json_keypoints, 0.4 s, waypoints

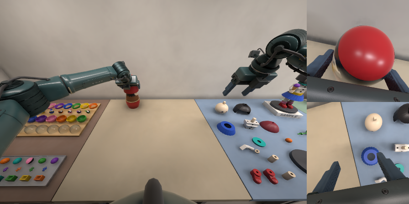R 506 -363 1024, 35 -1 -94, -1 -100 0, 75. L 703 144 950, 67 0 -74, 0 -100 0, 95. Base. Head 0 36. Camera 117 0 1256, 81 0 -59, 0 -100 0
{"right": {"points": [464.9, -361.8, 1137.0, 506.9, -314.9, 1024.2, 506.0, -410.4, 1024.6]}, "left": {"points": [621.9, 144.2, 1038.5, 703.0, 86.6, 950.0, 702.7, 201.9, 949.8]}, "base": [0.0, 0.0, 0.000], "head": [0.000, 0.628]}

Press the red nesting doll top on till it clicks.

{"right": {"points": [465.1, -361.7, 1136.9, 507.0, -314.8, 1024.1, 506.2, -410.3, 1024.6]}, "left": {"points": [621.2, 143.7, 978.4, 702.4, 91.2, 890.1, 702.0, 196.2, 889.8]}, "base": [0.2, 0.0, 0.000]}
